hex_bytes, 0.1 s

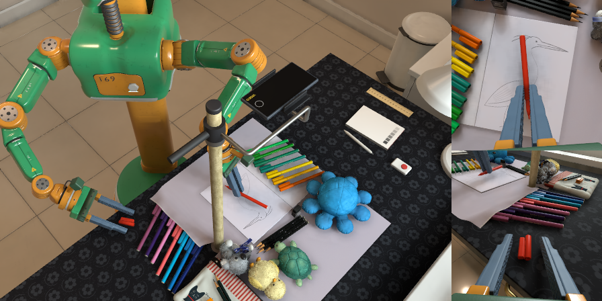R -269 1056 551, 88 42 -20, -22 0 -98, 44. L 31 1034 632, 28 94 -18, -52 -1 -85, 8. Camera 1810, 0 80 60, 100 0 0

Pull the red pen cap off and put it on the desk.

8188047F480080080073A7F6801818800800800FF4
